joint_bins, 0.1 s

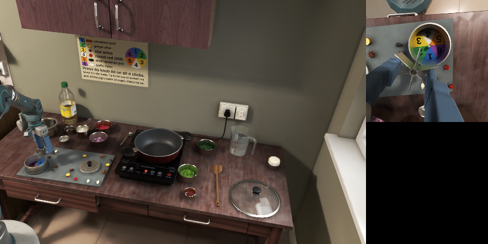R joints 10 42 88 -1 50 35, 637 -112 102, 0 -1 -100, 70 71 0, 54. Torso joints 118. Base. Camera -802 -441 1142, 81 -24 -54, -25 -97 5

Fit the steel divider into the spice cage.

124 127 134 129 124 138 122 128 128 128 128
